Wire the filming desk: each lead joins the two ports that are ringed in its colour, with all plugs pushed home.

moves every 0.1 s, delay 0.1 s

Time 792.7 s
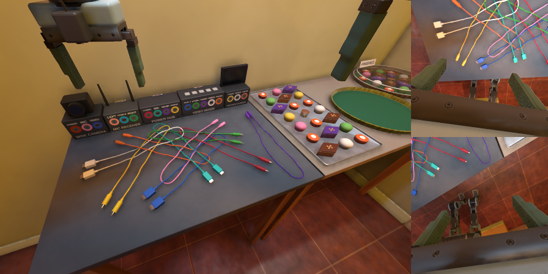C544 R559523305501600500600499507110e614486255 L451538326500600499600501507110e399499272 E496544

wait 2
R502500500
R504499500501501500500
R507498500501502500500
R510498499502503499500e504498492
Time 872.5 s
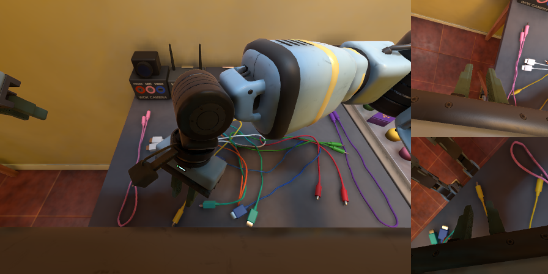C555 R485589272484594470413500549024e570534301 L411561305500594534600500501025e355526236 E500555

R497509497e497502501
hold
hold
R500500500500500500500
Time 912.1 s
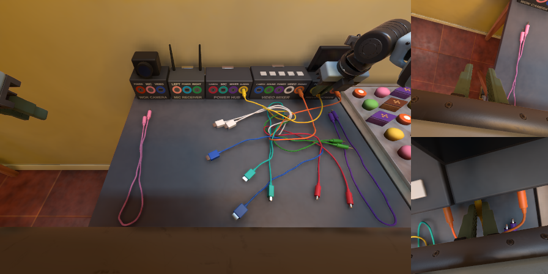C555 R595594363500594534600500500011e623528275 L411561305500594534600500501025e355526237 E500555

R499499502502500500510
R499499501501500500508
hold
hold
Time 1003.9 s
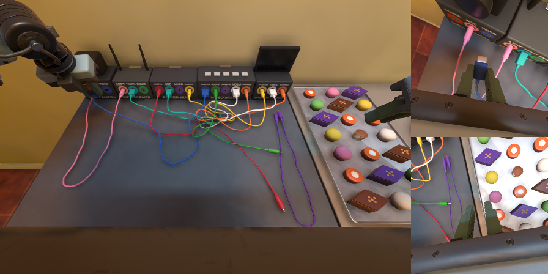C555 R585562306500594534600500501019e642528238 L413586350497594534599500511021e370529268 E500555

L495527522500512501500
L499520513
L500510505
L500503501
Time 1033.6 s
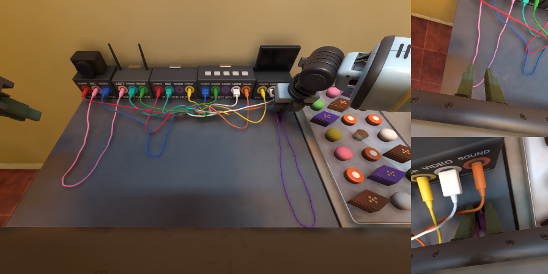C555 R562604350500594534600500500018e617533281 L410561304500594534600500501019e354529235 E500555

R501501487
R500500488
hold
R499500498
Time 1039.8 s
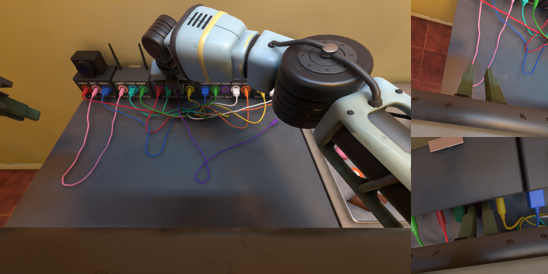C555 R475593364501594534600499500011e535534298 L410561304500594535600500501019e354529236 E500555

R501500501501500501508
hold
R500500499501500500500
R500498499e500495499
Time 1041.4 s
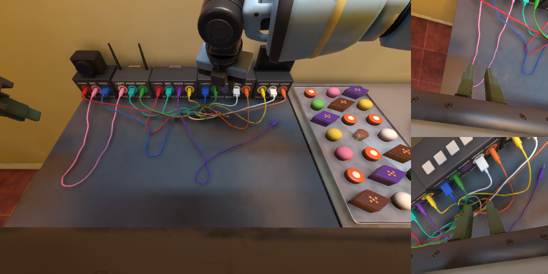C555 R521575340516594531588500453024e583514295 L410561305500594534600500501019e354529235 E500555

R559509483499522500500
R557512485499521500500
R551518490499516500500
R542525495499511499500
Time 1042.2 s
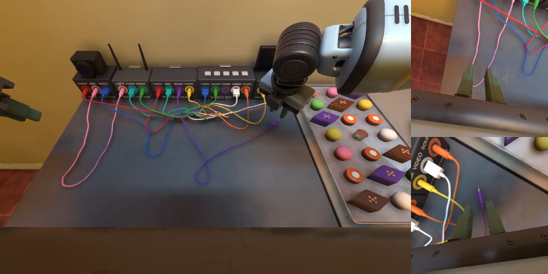C555 R553591335526594523567500426024e605521288 L410562305500594534600500501019e354529235 E500555

R500501500
hold
hold
hold
R500507501
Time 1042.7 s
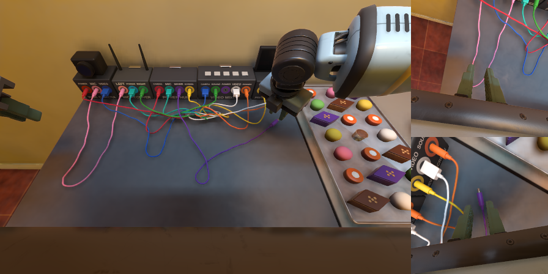C555 R553591335526594523567500426024e605521288 L410562305500594534600500501019e354529235 E500555

R501516501
R503524502499501500500
R505527504
R504523504
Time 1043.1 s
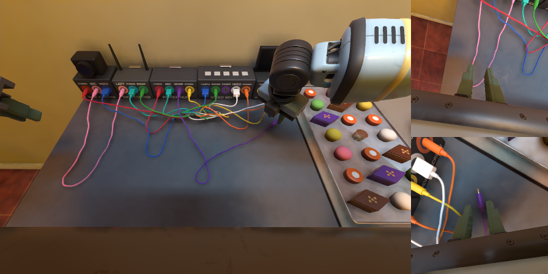C555 R554598336526594522566499425024e605526289 L410562305500594534600500501019e354529235 E500555

R503515502
R502506501
hold
hold
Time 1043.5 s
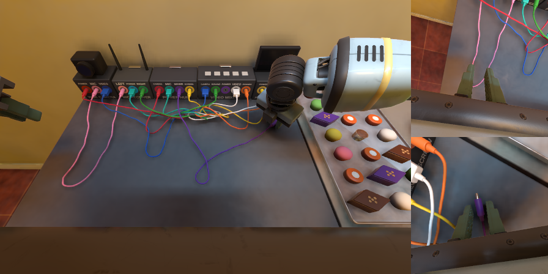C555 R555604337526594522566499425024e605529289 L410562305500594534600500501019e354529235 E500555

R500500500500500500476
hold
hold
hold
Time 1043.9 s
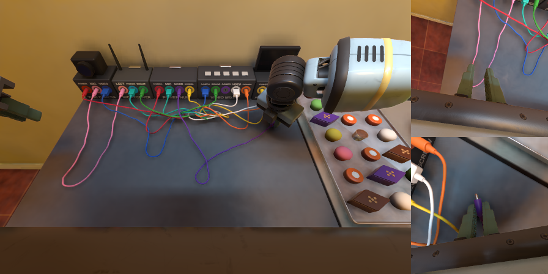C555 R555604337526594522566499425011e605529289 L410562305500594534600500501019e354529235 E500555

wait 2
R498493499e499494500
R495484497e499487499
R492472493
R489462491500499500500
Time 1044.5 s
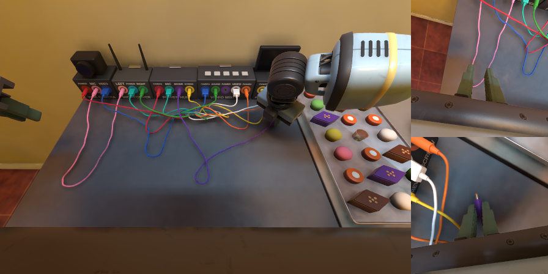C555 R554599336526594523567500425011e604524289 L410561304500594534600500501019e354529235 E500555

R485456492500495500500
R480456495500489499500
R471461503500482499500e484478503
R465469511500478500500
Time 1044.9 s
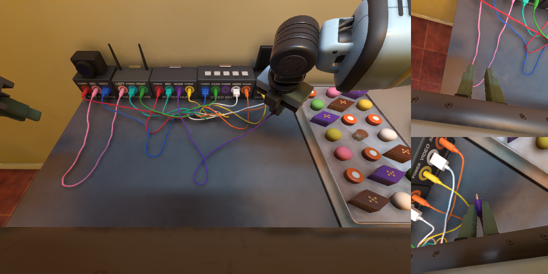C555 R546581333524594526575499434011e601515288 L410561304500594534600500501019e354529235 E500555

R465481516500480500500
R471492517500484500500
R480498513500488500500
R485499510501491501500
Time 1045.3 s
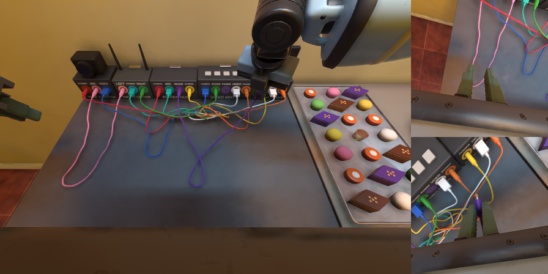C555 R532574340516594531591499458011e593514292 L410561304500594534600500501019e354529235 E500555

R482502513501489501500
R476506519500485500500
R472516526500481500500e479509510
R472525529501478500500
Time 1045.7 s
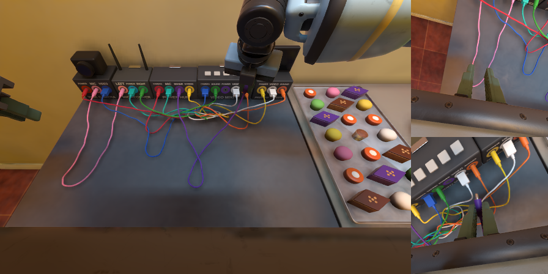C555 R524576347510594533597499474011e586517295 L410561304500594534600500501019e354529235 E500555

R480533526501481500500
R488536521501486501500
R495530515500492501500
R499521509
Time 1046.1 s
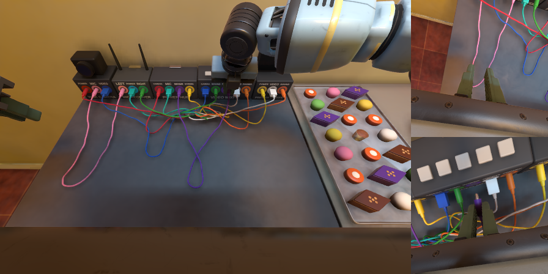C555 R516590357501594535600500499011e581526299 L410561304500594534600500501019e354529235 E500555

R500510504
R500503501501500500500
hold
hold
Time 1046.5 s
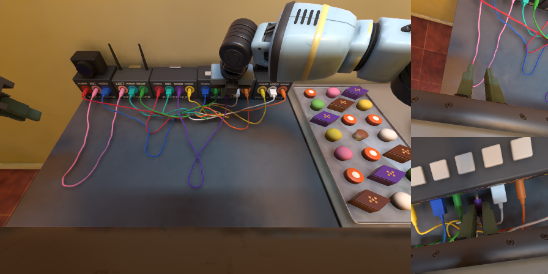C555 R516593358500594535600500500011e580528299 L410561304500594534600500501019e354529235 E500555

R501501501
R501502503499500499500
R500502505
R499501506
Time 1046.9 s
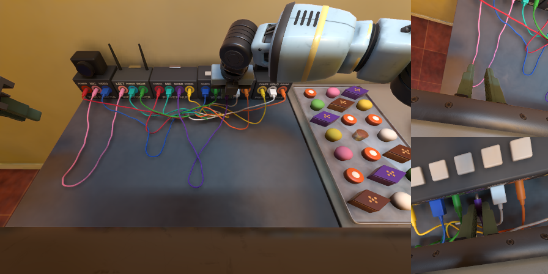C555 R516594359501594534600499500011e579528299 L410561304500594534600500501019e354529235 E500555

R500500508
R501500510501500500500
R501500513503500500500
R500501514
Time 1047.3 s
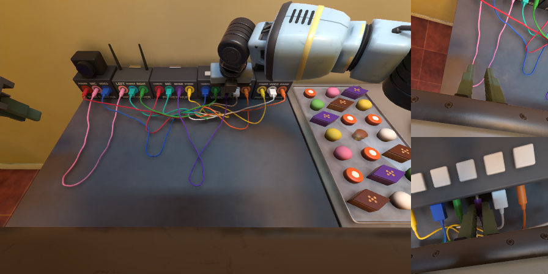C555 R516594362501594534600499500011e577529300 L410561305500594535600500501019e354529235 E500555

R500501514503500500500
R501501513
Re499499500
R501501513
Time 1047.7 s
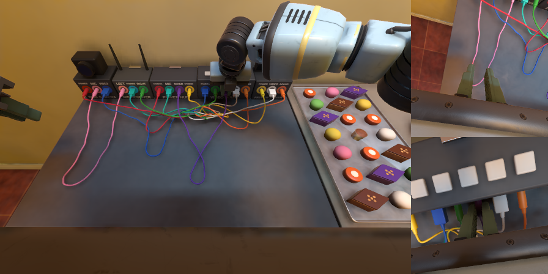C555 R516594363502594534600498500011e576529301 L410561305500594535600500501019e354529236 E500555

hold
hold
R501501507502500501500
R501501501501500501510
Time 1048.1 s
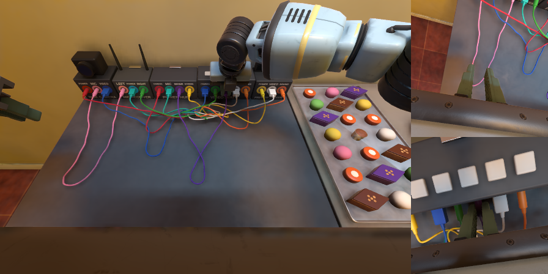C555 R516594363501594534600499500011e577529301 L410561305500594535600500501019e354529236 E500555

R500501500501500500508
hold
hold
R500497499
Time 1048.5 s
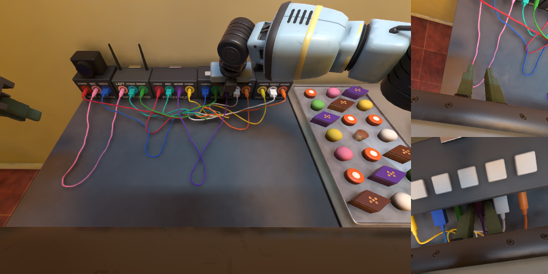C555 R516594362501594535600498500019e577529300 L410561305500594534600500501019e354529235 E500555

R501492497
R502484493500500500507
R509474484e517480493
R519468475
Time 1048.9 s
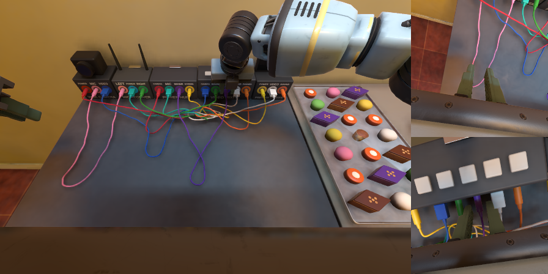C555 R519585357501594535600499500026e581524298 L410562304500594534600500501019e355529235 E500555

R533472469
R543480465
R548484463499500501500e554489471
R549485462
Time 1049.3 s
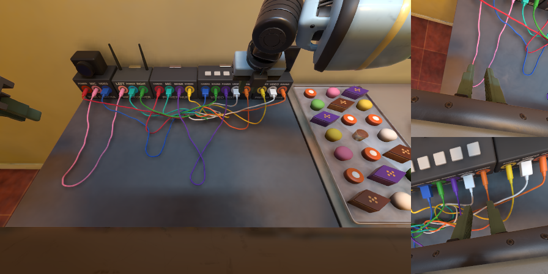C555 R534577345501594535600499500026e601518289 L410561304500594534600500501019e354529235 E500555

R550485462
R550485463
R550485463
R549485463e543503451
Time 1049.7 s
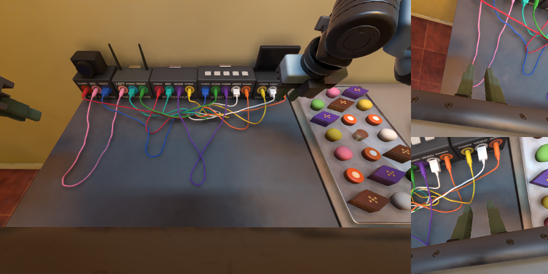C555 R558570327500594535600500500026e622518272 L410561304500594534600500501019e354529235 E500555

R549485463e539506448
R548486463e535511446
R546487465
R542488468
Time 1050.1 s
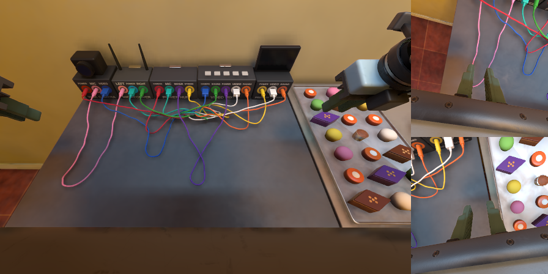C555 R575564313500594535600500500026e637522250 L410561304500594534600500501019e354529235 E500555

R532490476500500500500
R521494485
R510497493
R503499498
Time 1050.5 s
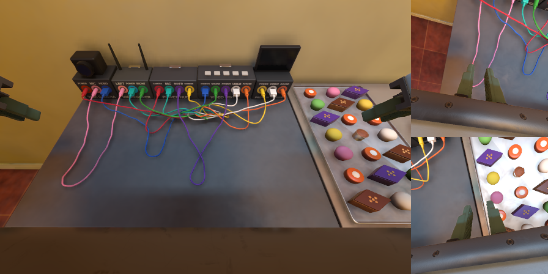C555 R585561306499594535600501501026e642527238 L410561304500594534600500501019e354529235 E500555

hold
hold
hold
hold
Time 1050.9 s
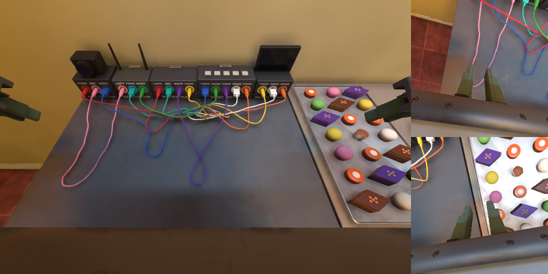C555 R585561306499594535600500500026e642527238 L410561304500594534600500501019e354529235 E500555

hold
hold
hold
hold
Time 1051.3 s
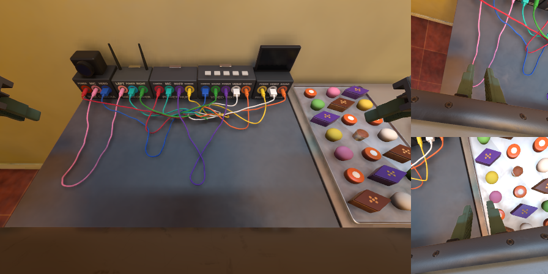C555 R585561306500594535600500500026e642527238 L410561304500594534600500501019e354529235 E500555

done
